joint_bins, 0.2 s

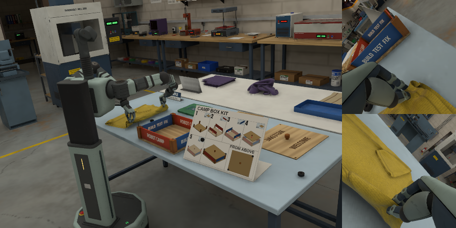R joints 94 40 63 61 33 -44 -114, 588 -230 854, -5 12 -99, 39 92 9, 0, tips 12 29 105, 17 41 105, 3 42 105, -10 38 102. L joints 108 -1 57 116 15 -2 -80, 257 -121 848, -9 2 -100, 28 96 0, 0, tips 12 -30 105, 17 -42 105, 1 -41 105, -11 -38 102. Torso joints 706. Base. Camera -1483 -1239 1613, 85 39 -34, 38 -92 -10

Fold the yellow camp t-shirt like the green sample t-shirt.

131 124 129 129 130 129 133 0 128 128 128 128 128 128 128 128 128 128 128 128 133 135 128 135 128 126 128 0 128 128 128 128 128 128 128 128 128 128 128 128 128 128 128 128
